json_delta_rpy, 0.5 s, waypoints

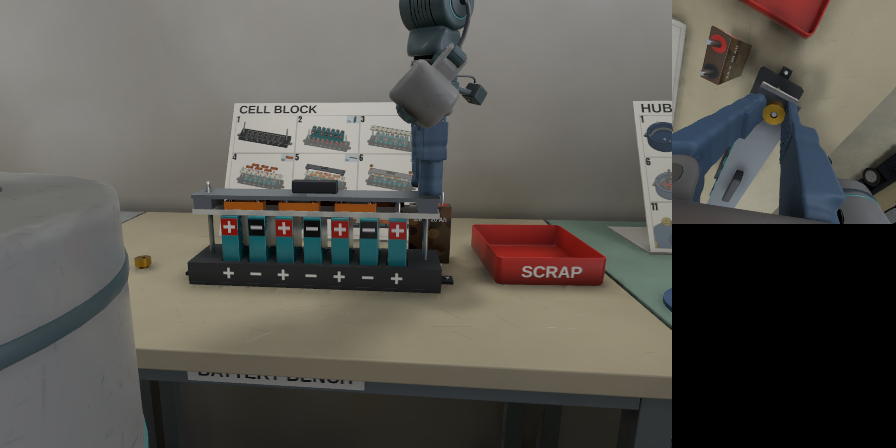R 392 -496 950, 0 0 -100, -100 3 0, 24. Base. Camera -311 -275 1079, 96 -11 -25, -12 -99 -1

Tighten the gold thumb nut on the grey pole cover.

{"arm": {"position": {"x": 7.8, "y": 10.9, "z": -0.7}, "rotation": {"roll": 0.1, "pitch": 0.3, "yaw": -67.3}, "grip": 0.00}, "base": {"forward": -0.4, "left": 0.1, "turn_left": 0.0}}
